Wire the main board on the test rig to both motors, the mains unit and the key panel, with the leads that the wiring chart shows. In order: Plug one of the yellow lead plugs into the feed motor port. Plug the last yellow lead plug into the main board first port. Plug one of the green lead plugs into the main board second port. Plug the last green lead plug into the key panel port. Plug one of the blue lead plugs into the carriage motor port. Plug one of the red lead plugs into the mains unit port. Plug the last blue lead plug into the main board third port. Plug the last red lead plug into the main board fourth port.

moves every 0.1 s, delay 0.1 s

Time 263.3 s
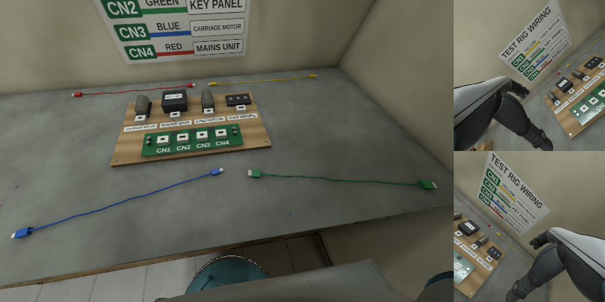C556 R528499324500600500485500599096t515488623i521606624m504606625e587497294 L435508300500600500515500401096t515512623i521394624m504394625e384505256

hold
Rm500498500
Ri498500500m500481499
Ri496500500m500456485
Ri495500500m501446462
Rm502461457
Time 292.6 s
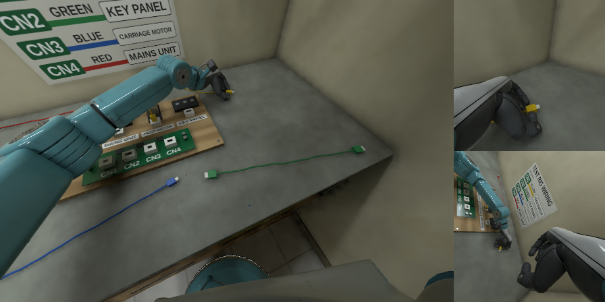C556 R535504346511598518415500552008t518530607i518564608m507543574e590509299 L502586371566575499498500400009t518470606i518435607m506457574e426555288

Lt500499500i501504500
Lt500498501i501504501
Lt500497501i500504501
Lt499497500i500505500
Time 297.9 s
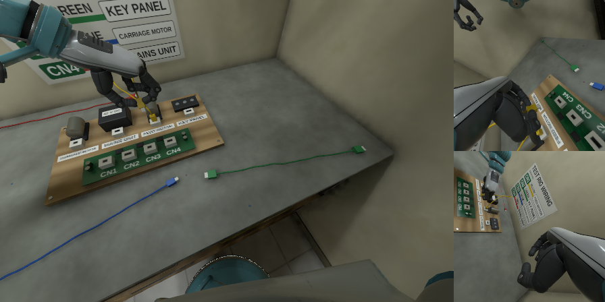C556 R535504346511598518415500552008t518530607i518564608m507543574e589509300 L454556319499600507408502461003t519467607i519442609m506455563e384541266

R500486499e493490499 Le500492492
R500482500501500500500e493486497 Le501490491
R500480500e493484496 Le502489490
R500479500e492482496 Le502488490
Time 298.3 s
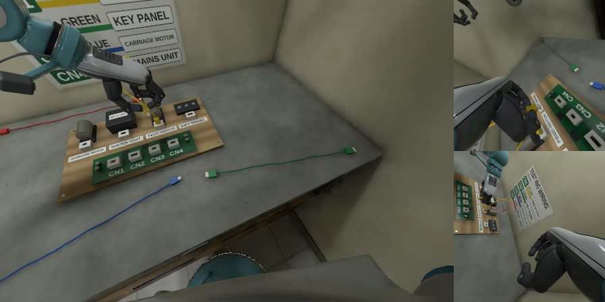C556 R535504349511598518415499552008t518530607i518564608m507543574e585511302 L453563323499600507408502461003t519467607i519442609m506455563e384544266

R500480500e492481495 Le502488490
R500480501e492481495 Le502487490
R500480500e493480495 Le502486490
R500481500e493482495 Le502487491
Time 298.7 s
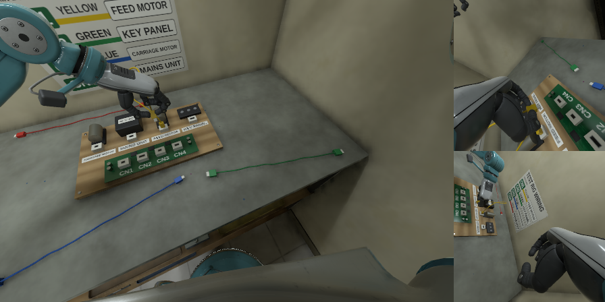C556 R534504354511598518415500552008t518530607i518564608m507543574e581512305 L452573328499600507408502461003t519467607i519442609m506455563e385548267

R500484501e493483496 L500500500e503489492
R500486502e493486497 L500500500e502490494
R500488501e493488498 L501499500501500500500e502492495
R500492501499500500500 L500499500e501494496
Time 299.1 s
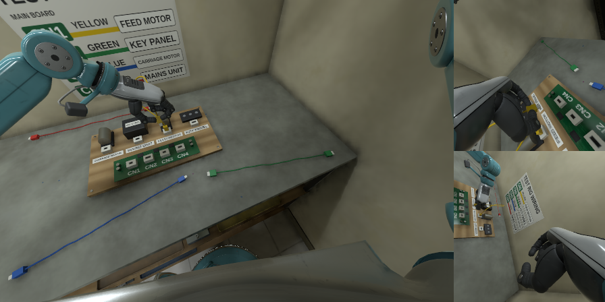C556 R534505358511598518415500552008t518530607i518564608m507543574e578514308 L452580331499600507408502461003t519467607i519442609m506455563e385551268

R500495501 L500498500e501496498
Re496499501
hold
hold
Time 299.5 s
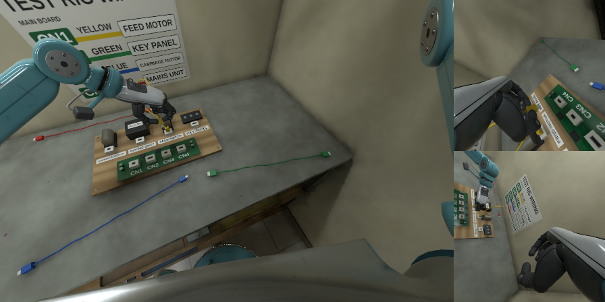C556 R533506360511598517415500552008t518530607i518564608m507543574e576515309 L451582332499600508408502461003t519467607i519442609m506455563e385553268

hold
hold
L500500501
L501500503 B498501500
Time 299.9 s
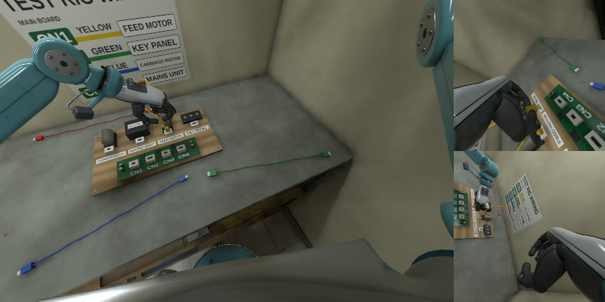C556 R533506360511598517415500552008t518530607i518564608m507543574e576515309 L451582332499600508408502461003t519467607i519442609m506455563e385552269

L502500505 B496502500
L502499505 B494503500
L502500507 B493504500
L503500509 B492504500
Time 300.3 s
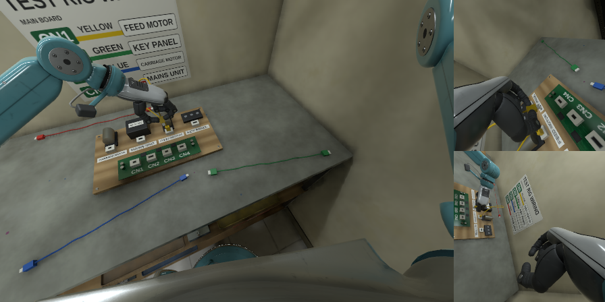C556 R533506360511598518415500552008t518530607i518564608m507543574e576515308 L452582334499600508408502461003t519467607i519442609m506455563e387552270

L503500511 B491504500
R500500500 L504499512 B489505500
L504500512 B488506500
L504500513 B488506500
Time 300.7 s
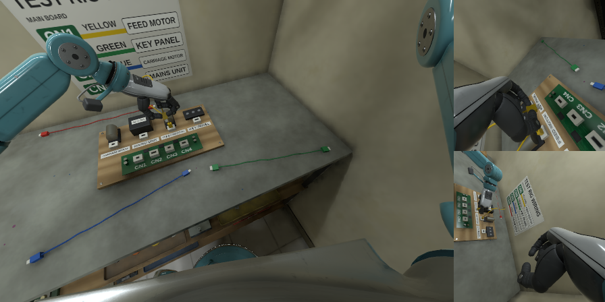C556 R533506360511598518415500552008t518530607i518564608m507543574e576515308 L454582339499600508408502461003t519467607i519442609m506455563e390552273

L504500515 B487506500
L505499516 B486507499
L505499515 B486507499
L504500516i501508495 B486507500
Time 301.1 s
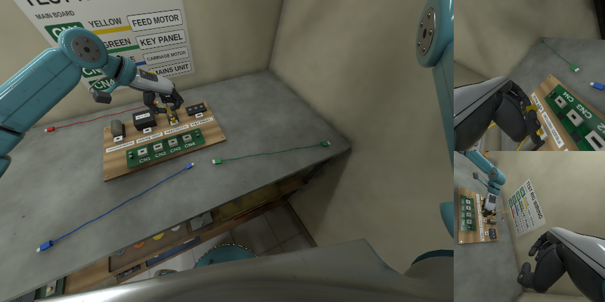C556 R533506360511598518415500552008t518530607i518564608m507543574e576515308 L455582345499600508408502461003t519467607i519442609m506455563e395552277

L505500517t499493496i501507495 B486507500
L505500517i501507496 B486507500
L505499516t500491495i502508495 B486507500
L505500515t500492496 B486507500
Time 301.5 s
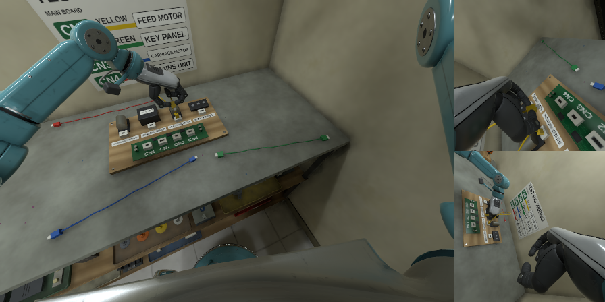C556 R533506360511598518415500552008t518530607i518564608m507543574e576515308 L457582352499600507408502461003t518467607i518442608m506455563e401551282

L505500515t501491496i502509495 B486507500
L505500515t500492496i501508495 B487506500
L504499514t501493497i501507496 B488506500
L504500512t500492496i501509495 B489505499
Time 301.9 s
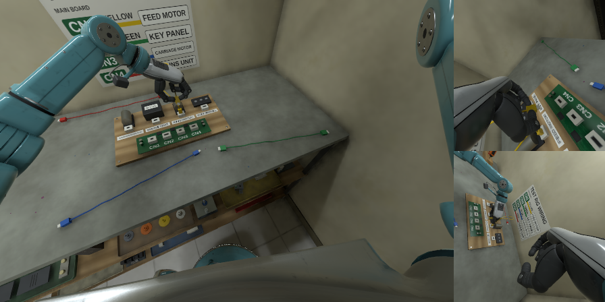C556 R533505360511598518415500552008t518530607i518564608m507543574e576515309 L459582358499600508408502461003t518467606i519442608m506455563e406549286

L503500511t500493497i501507496 B490505499
L503500510 B491504500
L502500509 B492504500
L502500507 B494503500
